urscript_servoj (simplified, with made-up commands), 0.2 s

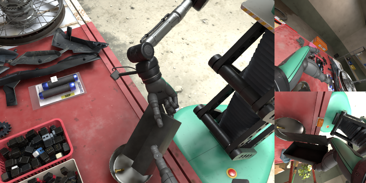R joints 13 18 -28 92 61 -80 146, 398 1 190, 25 92 -31, -55 -13 -83, 69, tips 15 4 125, 24 88 125, 6 88 126, -10 43 56, -22 42 51. L joints 14 22 -6 89 88 -40 24, 574 137 359, 18 -97 -14, -97 -20 13, 96, tips 15 12 123, 21 -106 124, 4 -106 125, -13 -107 122, -28 -104 102. Torso joints 277. Camera 652 301 841, -29 -54 -79, -88 47 0
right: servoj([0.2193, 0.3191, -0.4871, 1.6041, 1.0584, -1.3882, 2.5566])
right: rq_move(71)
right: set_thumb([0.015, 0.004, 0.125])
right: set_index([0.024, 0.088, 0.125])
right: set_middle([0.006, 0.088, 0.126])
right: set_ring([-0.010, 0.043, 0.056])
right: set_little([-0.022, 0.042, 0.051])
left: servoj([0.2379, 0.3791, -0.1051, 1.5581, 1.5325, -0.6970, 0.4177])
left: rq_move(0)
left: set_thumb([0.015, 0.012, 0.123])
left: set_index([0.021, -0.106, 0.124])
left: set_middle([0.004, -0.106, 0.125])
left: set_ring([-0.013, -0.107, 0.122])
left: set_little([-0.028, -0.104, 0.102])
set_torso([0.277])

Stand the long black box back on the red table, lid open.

right: servoj([0.3052, 0.3370, -0.6122, 1.6612, 0.8841, -1.4653, 2.6032])
right: rq_move(110)
right: set_thumb([0.015, 0.015, 0.125])
right: set_index([0.023, 0.082, 0.125])
right: set_middle([0.006, 0.084, 0.125])
right: set_ring([-0.010, 0.042, 0.056])
right: set_little([-0.021, 0.041, 0.051])
left: servoj([0.2375, 0.3793, -0.1051, 1.5590, 1.5318, -0.6968, 0.4184])
